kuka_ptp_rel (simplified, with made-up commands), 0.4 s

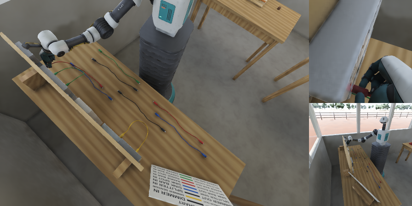R joints 43 28 57 2 -83 101, 580 -546 164, 47 19 -86, -26 -90 -34, 1, tips 17 35 106, 18 57 108, 6 45 62, -11 43 56, -22 42 50. Torso joints 427. Base. Camera 826 226 1009, -38 -8 -92, -44 89 11

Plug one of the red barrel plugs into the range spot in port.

PTP_REL {A1 0.11, A2 -0.04, A3 -0.23, A4 -0.06, A5 0.10, A6 -0.04}
GRIP(10.7)
SET_thumb({thumb_x -0.8, thumb_y -20.5, thumb_z 8.5})
SET_index({index_x -3.4, index_y 20.4, index_z 7.3})
SET_middle({middle_x 0.0, middle_y 0.1, middle_z 1.9})
SET_ring({ring_x 0.1, ring_y -1.1, ring_z 1.6})
